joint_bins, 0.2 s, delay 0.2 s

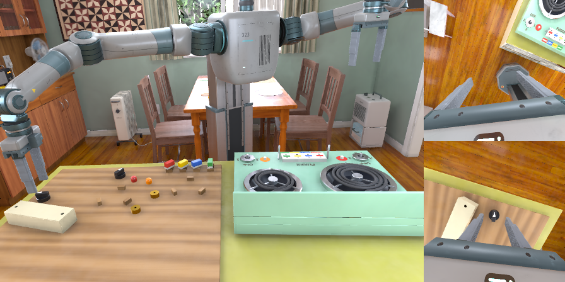R joints 75 99 -100 59 -75 70 69, 246 -910 71, 0 0 -100, -93 37 0, 64. L joints 109 55 -86 125 -70 99 -107, 459 261 330, 0 0 -100, 0 -100 0, 128. Torso joints 777. Base. Camera 1165 -752 507, -82 40 -40, 46 89 -5

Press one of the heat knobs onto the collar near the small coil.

128 128 128 128 128 128 128 127 128 128 128 128 128 128 128 255 128 128 128 128
